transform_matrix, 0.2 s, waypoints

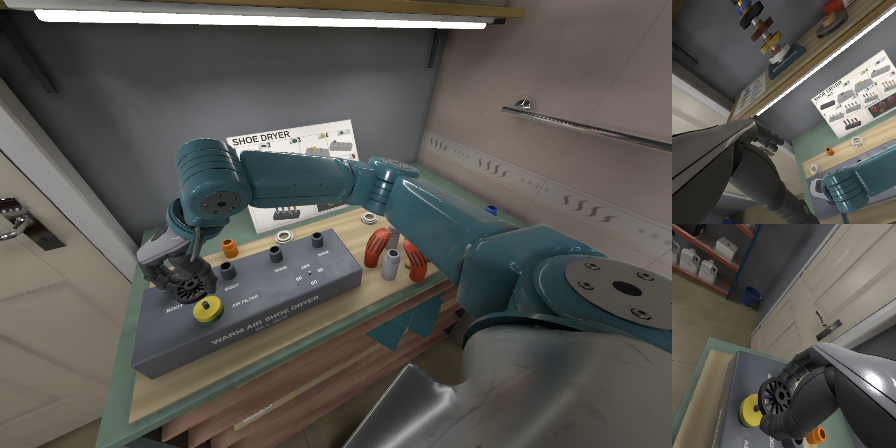R 469 -23 176, 0 1 -100, 74 67 0, 51, tips 15 13 124, 21 79 125, 4 79 126. L 402 -79 548, 0 0 -100, -100 0 0, 96, tips 15 12 123, 21 -106 124, 4 -106 125. Base. Camera 142 -57 494, 57 -51 -64, -67 -74 0
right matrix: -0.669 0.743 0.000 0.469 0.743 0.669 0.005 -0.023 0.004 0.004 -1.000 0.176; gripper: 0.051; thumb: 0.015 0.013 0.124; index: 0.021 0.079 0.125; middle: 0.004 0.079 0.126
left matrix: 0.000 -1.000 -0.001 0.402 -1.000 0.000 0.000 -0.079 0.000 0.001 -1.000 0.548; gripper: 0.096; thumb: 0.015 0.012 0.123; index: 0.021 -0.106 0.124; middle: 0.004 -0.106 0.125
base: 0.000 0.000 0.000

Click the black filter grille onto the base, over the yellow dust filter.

right matrix: -0.664 0.748 -0.002 0.468 0.748 0.664 0.007 -0.023 0.007 0.003 -1.000 0.166; gripper: 0.037; thumb: 0.015 0.019 0.124; index: 0.021 0.075 0.126; middle: 0.004 0.077 0.124
left matrix: 0.000 -1.000 0.000 0.402 -1.000 0.000 0.000 -0.079 0.000 0.000 -1.000 0.547
